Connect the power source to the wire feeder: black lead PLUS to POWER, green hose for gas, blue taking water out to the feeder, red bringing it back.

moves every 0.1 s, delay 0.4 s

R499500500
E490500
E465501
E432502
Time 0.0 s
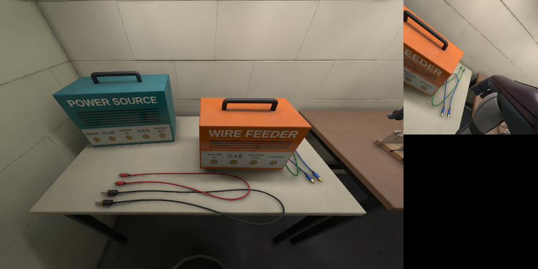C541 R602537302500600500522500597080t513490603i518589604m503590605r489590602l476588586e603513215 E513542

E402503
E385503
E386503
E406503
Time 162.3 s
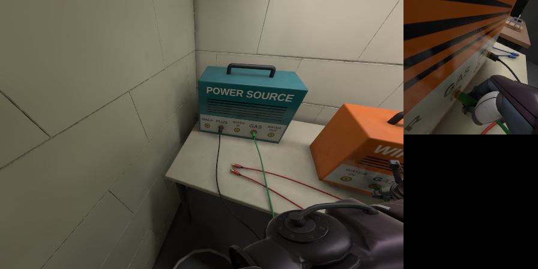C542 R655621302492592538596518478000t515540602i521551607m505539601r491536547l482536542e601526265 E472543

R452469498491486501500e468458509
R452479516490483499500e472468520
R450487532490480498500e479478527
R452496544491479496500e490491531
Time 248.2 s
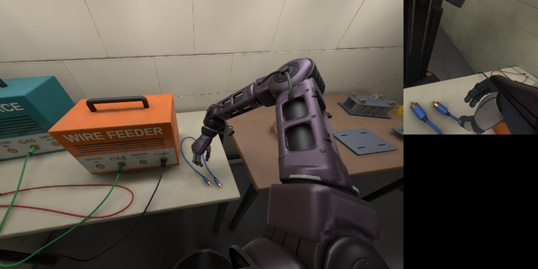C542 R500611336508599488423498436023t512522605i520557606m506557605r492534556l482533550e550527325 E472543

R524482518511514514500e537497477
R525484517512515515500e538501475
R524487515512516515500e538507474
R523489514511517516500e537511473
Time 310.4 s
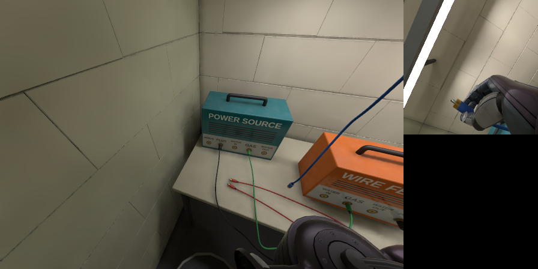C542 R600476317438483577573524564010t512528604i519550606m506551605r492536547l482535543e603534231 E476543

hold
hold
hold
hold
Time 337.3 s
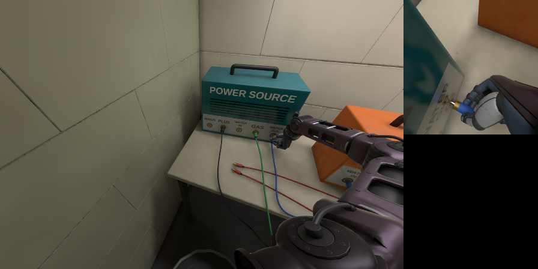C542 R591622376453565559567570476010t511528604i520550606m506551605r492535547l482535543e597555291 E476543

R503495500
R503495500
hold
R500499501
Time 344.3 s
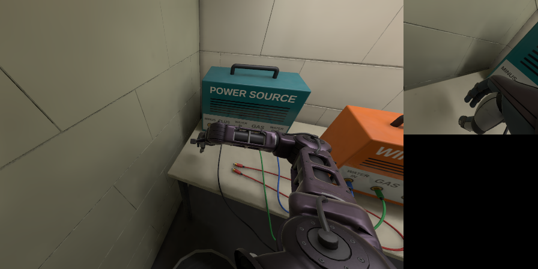C542 R495615356482598496483501599023t512522604i520557605m505557605r492534556l483533550e573571314 E476543

hold
R501499499
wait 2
R499500499
hold
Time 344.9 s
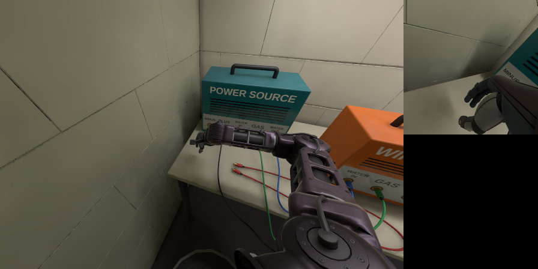C542 R494615356481598496481500598023t512522604i520557605m505557605r492534556l483533550e572572314 E476543

hold
B500500496
B499500485
B498501469
B497501454
B497501442
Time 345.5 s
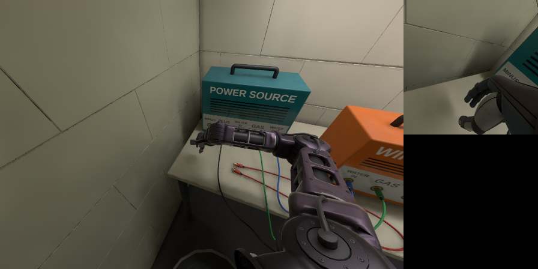C542 R495615356481598496482500598023t512522604i520557605m505557605r492534556l483533550e572572314 E476543

B497501435
B496502430
B496502432
B496502437
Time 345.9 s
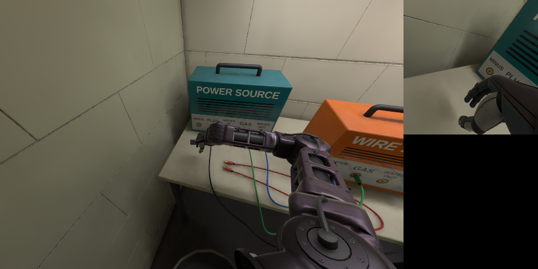C542 R495615356481598496482500598023t512522604i520557605m505557605r492534556l483533550e570572315 E476543

B497501446
B498501459
B499500473
B499500489
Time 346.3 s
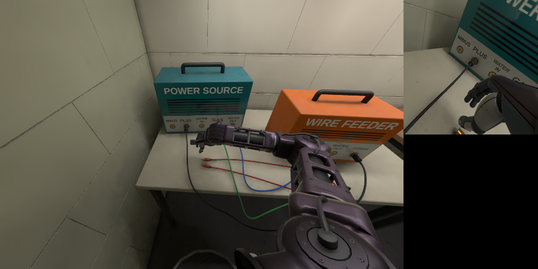C542 R495615356481598496482500598023t512522604i520557605m505557605r492534556l483533550e570572316 E476543

hold
hold
hold
hold
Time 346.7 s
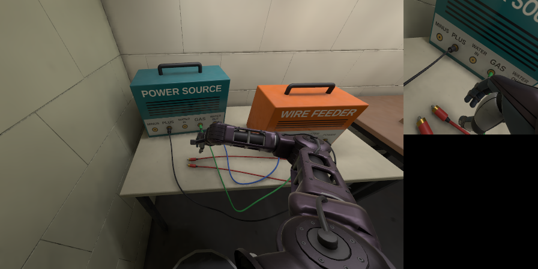C542 R495615356481598496482500598023t512522604i520557605m505557605r492534556l483533550e572572314 E476543

hold
R494509498500501500500
R488519496500502500500
R484528495500502500500
R484531495501502500500
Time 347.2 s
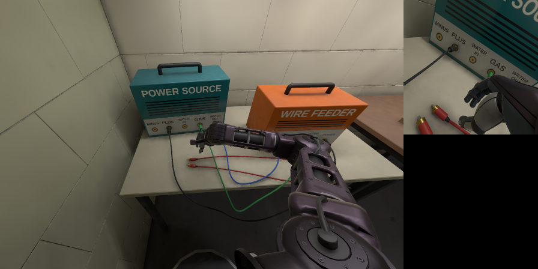C542 R495615356481598496482500598023t512522604i520557605m505557605r492534556l483533550e572572314 E476543

R488529496501502500500
R492524497
R496516499500501500500
R499509499
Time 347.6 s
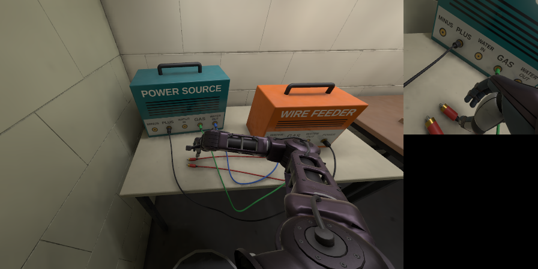C542 R490623355481598496484500599023t512522604i520557605m505557605r492534556l483533550e569576314 E476543

R500503499
hold
hold
Rt500505500i500495500m500495500
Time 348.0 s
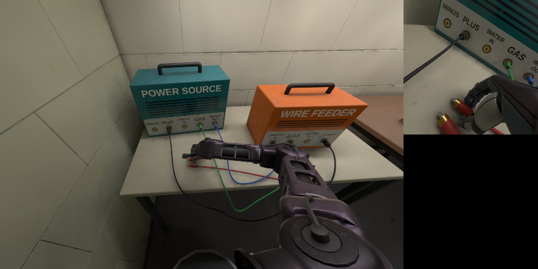C542 R487632355481598497486500599023t512522604i520557605m505557605r492534556l483533550e565582314 E476543

hold
Ri500495500m500495500
Rt500504500i500494500m500495500
Rt501500500i500496500m500495500
Rt501501500i500499500m501500500
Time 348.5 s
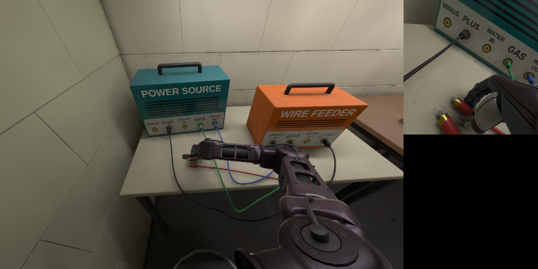C542 R488632355481598497486500599019t512524604i520555605m505555605r492534556l483533550e565582314 E476543

Rt501510497i499496498m500498498r500500499l500500499
Rt502519494i498493497m500495497r500500497l500500498
Rt502522491i498490496m499492496
Rt502520492l501500498
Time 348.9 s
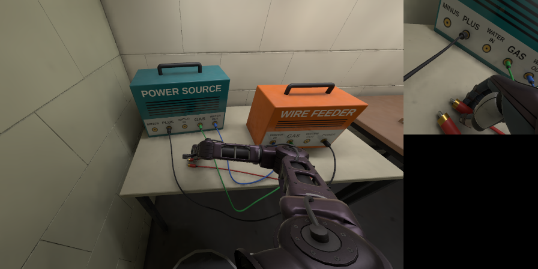C542 R488632355481598497486500599013t512525605i520551606m505551605r492534556l483533550e565582314 E476543

R499496500i498489496m499491496r500500498l501500498
R499489500500501500500r500500498
R498480503498504500500r500500498l500500498
R497475506496508501500
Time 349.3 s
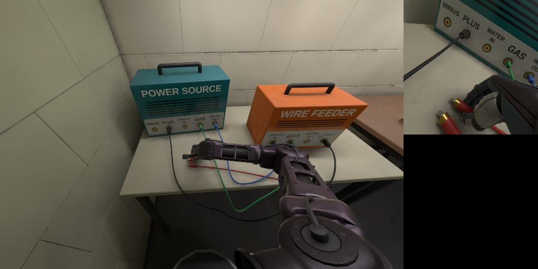C542 R488633354481598497486500599010t512528604i520551605m505551605r492534553l482533549e565582314 E476543

R496474510493513502500r500500498l500500498e490484512
R494474514491518503500e486478516
R493477518489522504500e483474517
R493481520488524505500r499501498l500501499e481474516
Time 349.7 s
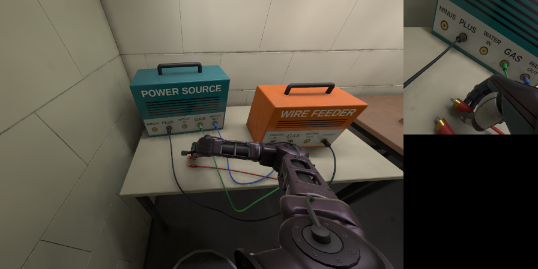C542 R487627355481598496489502599010t512528604i519551605m505551605r492534551l483533546e564581315 E476543

R493486520488525507500e481474514
R494491519489526508500e483477511
R494495519489526509500e484479509
R494498519490526509500r500501499l500501499e483481508
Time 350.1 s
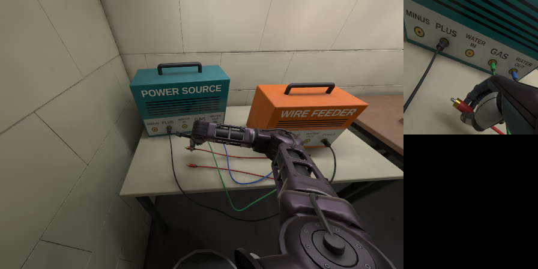C542 R485618362473596489516516598010t512528604i519551605m505551605r492534550l483533545e559573320 E476543

R494500519491527510500e484480507
R494500518493527511500e485482506
R494500518494527511500e486493504
R494502518494527512500e489503501
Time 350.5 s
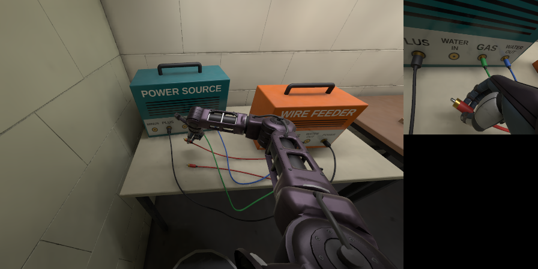C542 R482615370457589486546535582010t512528604i519551605m505551605r491534548l482534544e552564325 E476543

R494505517495526512500
R494508516497526512500
R494511514498525512500
R495511512499522510500
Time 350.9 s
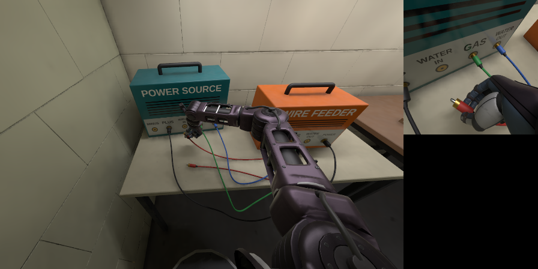C542 R479615378440580497566551555010t512528604i519551605m505551605r492535548l482535543e545557328 E476543

R495509509499516508500
R496507506500511506500
R498504503500507503500
hold
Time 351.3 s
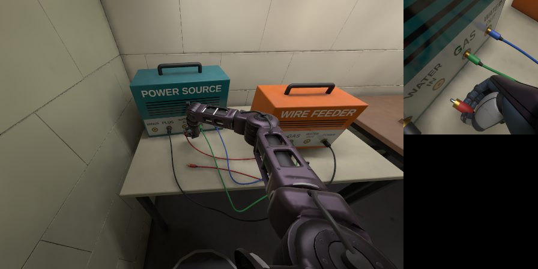C542 R477619386430569517571565527010t512528604i519551605m505551605r492535548l482535543e541562328 E476543

hold
hold
hold
hold
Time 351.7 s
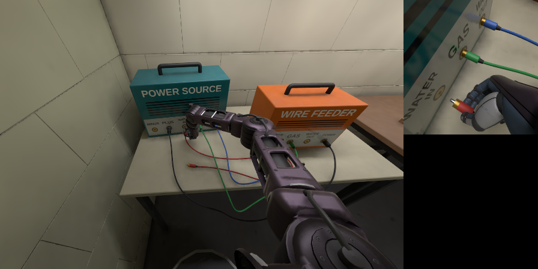C542 R475621389428564527569570516010t512528604i519551605m505551605r492535548l482535543e539565327 E476543

hold
R499499498
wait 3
R498500505500503500500
R496501511500506501500
R495501514500506501500
R496500513500504500500
R498499509
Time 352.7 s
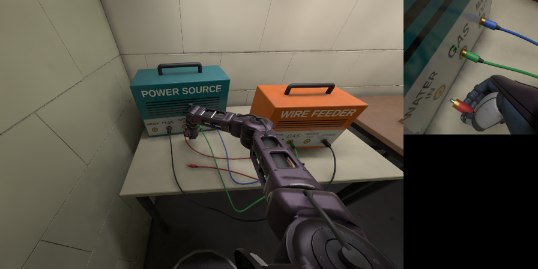C542 R475621389428564527569570516010t512528604i519551605m505551605r492535548l482535543e538565327 E476543

R499499505
R500498502500500500500
R501498502
R502497501
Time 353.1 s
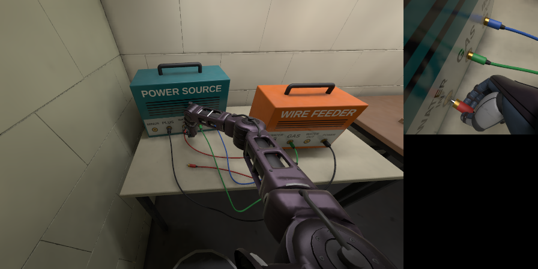C542 R474622394430564531570571511010t512528604i519551605m505551605r492535548l482535543e532566327 E476543

R502496501
R503495501
R503494501
R501496500
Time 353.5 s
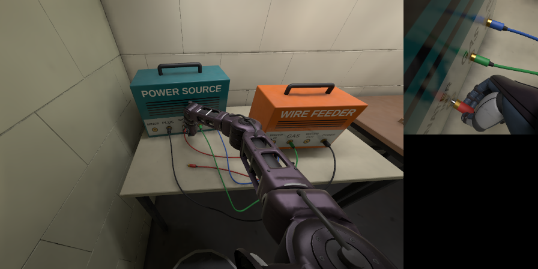C542 R474622396430564531570571511010t510528604i519551605m505551605r492535548l482535543e530566328 E476543

R499498500
Rt506518493m500490496r500501499
R499499500
hold
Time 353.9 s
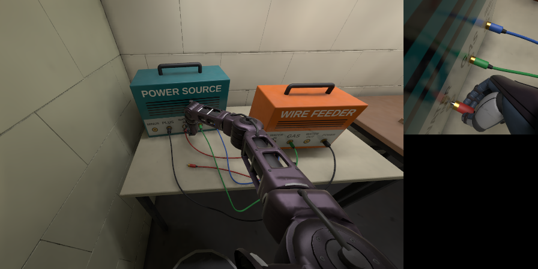C542 R475621396430564531570571511010t510528604i519550605m505552605r492535548l482535543e531565328 E476543

hold
R496497504t507531485i498483493m499483492r500500501
R492496507t510544469i496475486m498476485
R491495510t511545466i495473485m497474484
R490495512t512545465m496473483r500500499
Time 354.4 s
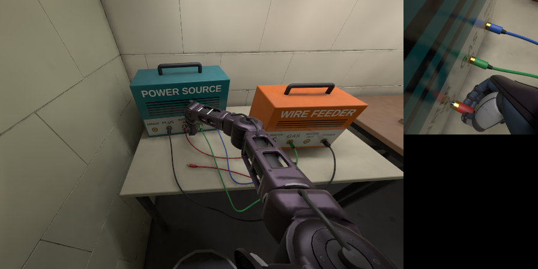C542 R475620396430564531570571511010t511528604i519550605m505551605r492536547l482535543e531565328 E476543

R489496513t512545464m497474484
R488497512
R489498511t513544465
hold
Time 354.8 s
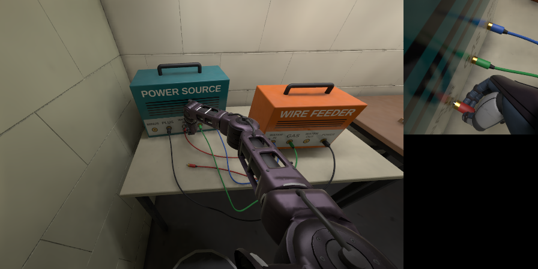C542 R474620398430565531570570510008t509530603i520550605m506551605r492536548l482535543e527565328 E476543

R493500501
R497500494
R497500494
hold
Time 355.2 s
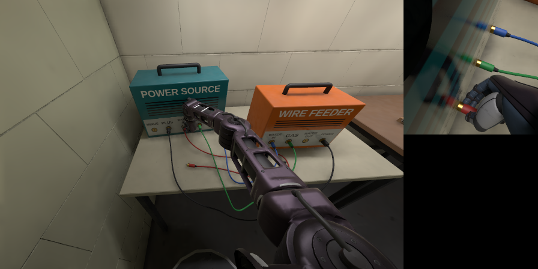C542 R473619401431565531571570509007t504532602i520550605m505553606r492536547l482535543e520565329 E476543

hold
hold
R497500496t512539473i494476488m498475485
R498500496t510533481i495480491m498478488
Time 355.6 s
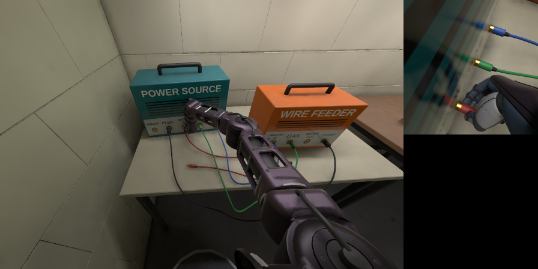C542 R474619398431565532570571510007t507532602i521550605m506553606r492536547l482535543e527565327 E476543

R499500496t508528485i496483492m498481490
Rt507525488i496484494m499483491
R499499496t506523489i496486494m498484492
Rt505522491i495487495m496485493
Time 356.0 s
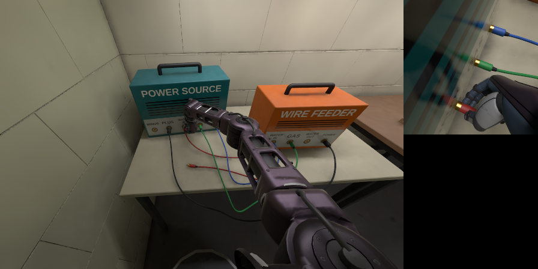C542 R474619398430564532570571510007t507532602i521550605m506553606r492536547l482535543e528565327 E476543

R499499496t505521491i496487495m499486493
Rt505520492i497488496
Ri497489496m500487494
R500499498500500500500t504520492
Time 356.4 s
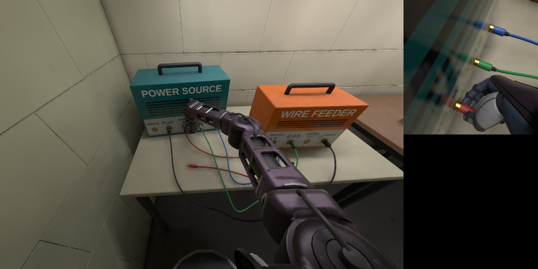C542 R475619398430564532570571511008t508531603i521550605m506553606r492536547l482535543e529565327 E476543

hold
R499499498
hold
R500499499500500500500
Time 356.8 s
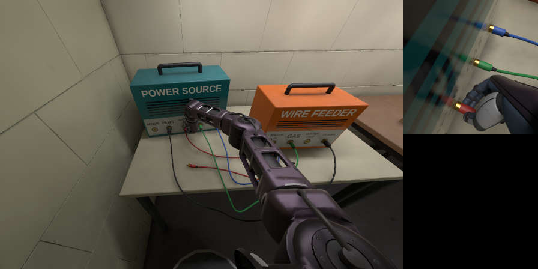C542 R475619398430564532570571511009t508530603i521550606m506553606r492536547l482535543e529565327 E476543

hold
hold
R499499498
hold
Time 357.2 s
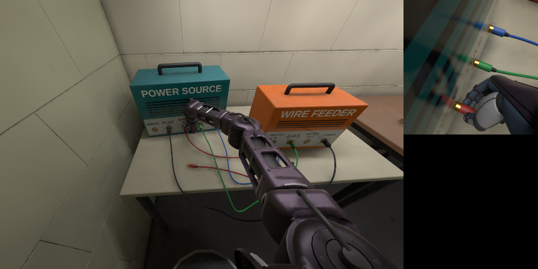C542 R475619398430564532570571510009t507530603i520550605m506553606r492536547l482535543e529565327 E476543

Rt502510496i499495498m499494497
Rt499500500i500499500m500499500
Rt500498500i500502500m500502500
Rt500496500i500504500m500504500
Rt502494500i499506500m500505499r500500501l500500501
Rt504494501i499506500r500497503l501498502
Rt505496501i500503500m500501499r500498505l500499504
Rr500499503l500499503
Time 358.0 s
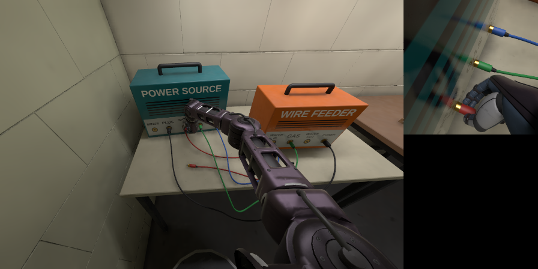C542 R475619398430564532570571510012t506528603i521551606m506554607r492536547l482535543e529565327 E476543

R502496497500499500500m499498500r500500502
R505491494500498499500t501500500r500500502l500500501
R508487489500496498500l500500501
R510486485500493496500t501500500r500500502l500500501
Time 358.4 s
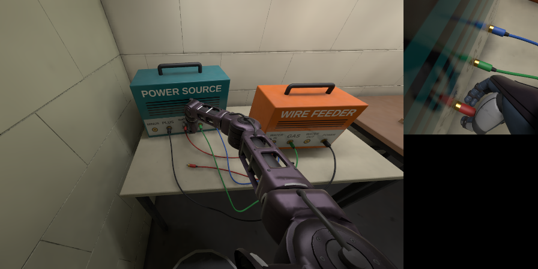C542 R475619398430564532570571510022t509523604i520557606m506559606r492534549l482534544e529565328 E476543

R511487481500488493500r500500502l500500501
R511491476501483490500l501500501
R510495471502478488500r500500502l501500502
R509497468502474486500e522483498
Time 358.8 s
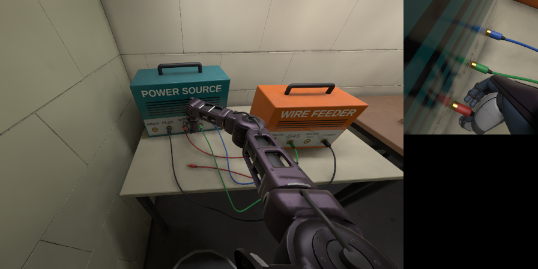C542 R477617396430565530570570512022t512522604i520557605m505557606r492534553l482533547e533564328 E476543

R509498467503473485500e518476499
R509499465504473485500e516476499
R509500465506474485500e515479498
R509500464507473485500e515483497
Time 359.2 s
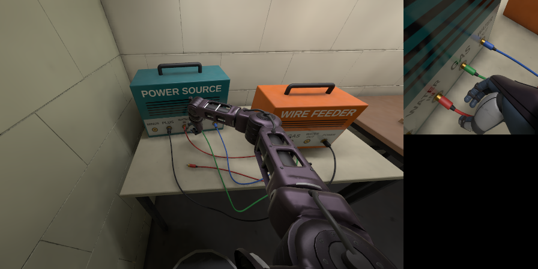C542 R481613386434573515574560530022t512522604i520557605m505557606r492534555l482533549e543561327 E476543

R508500465508474486500
R508500464509474487500e513483495
R508500463510474488500e511484496
R508500463511474489500e514490495
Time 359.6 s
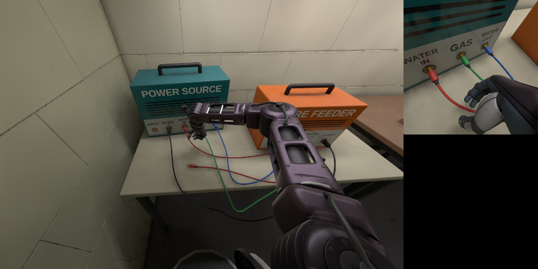C542 R486614372449586498568542560022t512522604i520557605m505557606r492534556l482533550e550552327 E476543

R508500464511476490500e513498495
R507500469510479492500e514501495
R505500476508484495500e511502496
R504501482506489497500e508502497
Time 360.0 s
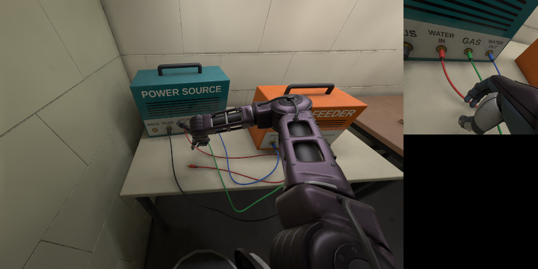C542 R490615358468594494547521586022t512522604i520557605m505557606r492534556l482533550e555546325 E476543

R502500489503493498500e504500498
R500500495501497499500e503500499
Re499498500
hold
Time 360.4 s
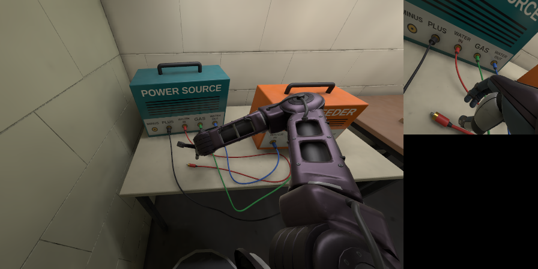C542 R493614345480598501520503598022t512522604i520557605m505557606r492534556l482533550e560545323 E476543

hold
hold
hold
R500500500
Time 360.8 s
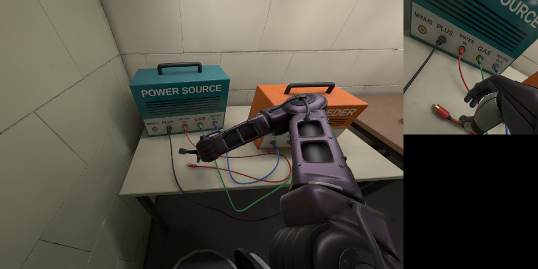C542 R494614343481598503514500599022t512522604i520557605m505557606r492534556l482533550e561545323 E476543

R500501500
hold
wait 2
R494509500
R489519501501499500500
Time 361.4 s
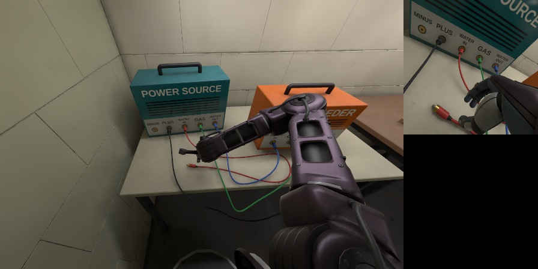C542 R494615343481598502514500599022t512522604i520557605m505557606r492534556l482533550e561545323 E476543

R485528502
R485531502
R488529501
R493524500500499500500
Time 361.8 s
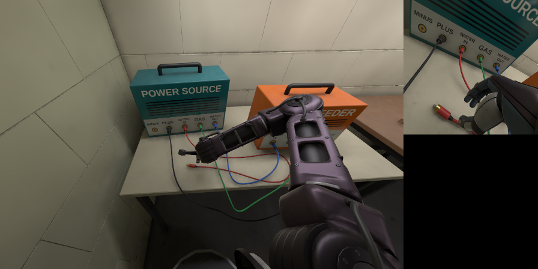C542 R493616343481598502514500599022t512522604i520557605m505557606r492534556l482533550e560546324 E476543

R497516500e493509501
R499508500e496502501
R499503499
hold
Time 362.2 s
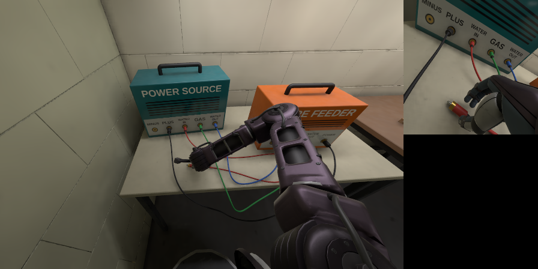C542 R488629344481598503513500599022t512522604i520557605m505557606r492534556l482533550e553554326 E476543

hold
Rt500504500i500494500m500495500
hold
Rt500504500i500494500m500495500
Rt500504500i500494500m500495500
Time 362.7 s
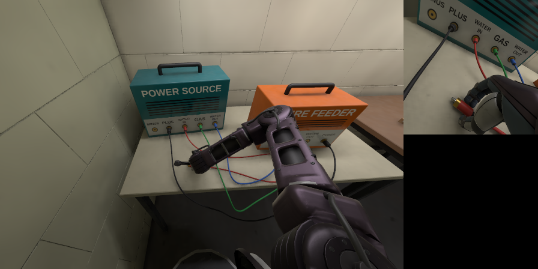C542 R487633345481598503512500599022t512522604i520557605m505556605r492534556l482533550e551556327 E476543

Rt500499500i499499500m500495500
Rt500501500i499498499m500499500
Rt501509497i499495498m500498498r500500499
Rt502518494i499492497m500495497r500500497l500500498
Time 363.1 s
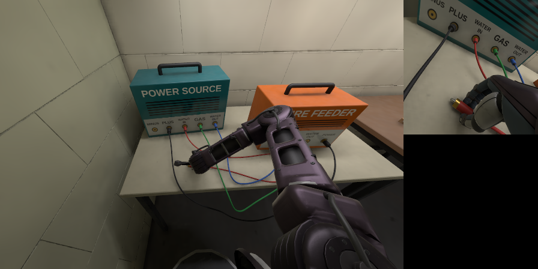C542 R487633345481598503512500599014t513525604i520552606m505552605r492534556l482533550e551556327 E476543

Rt502522492i498490496m500492496
Ri498489496
R499495499m499491496r500500498l500500498
R499487499t502519493r500500498
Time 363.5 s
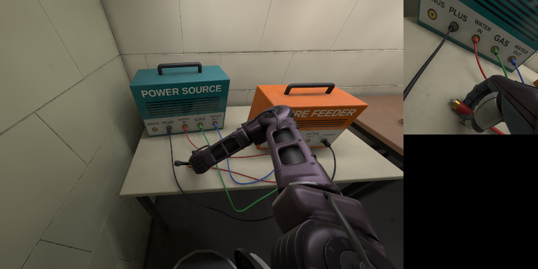C542 R487633345481598503512500599012t513525604i520550605m505550605r492534555l482533550e551556327 E476543

R496476499500501500500r500500498l501500498
R493467498
R490461498500502500500r500500498l500501498
R488457499500502501500e491464500
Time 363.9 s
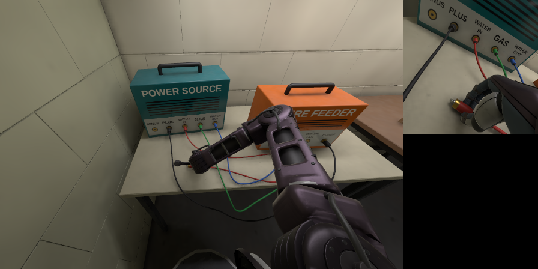C542 R487632345481598503512500599010t512527604i520550605m505550605r492534552l482533547e551555327 E476543

R492456501499503502500e497460498
R502455505497504503500r500501498l500501498e511467493
R516460509495504504500e530479488
R531466513495505506500e544489482
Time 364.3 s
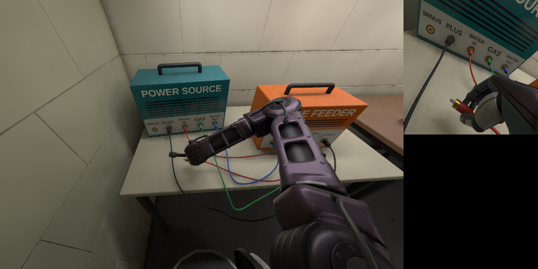C542 R484618344481598503514500599010t512527604i520550605m505550605r492533550l482534545e551549327 E476543

R543473514495507507500e555495475
R552481513495508507500r499501499
R558489510495509507500
R563497507495510506500
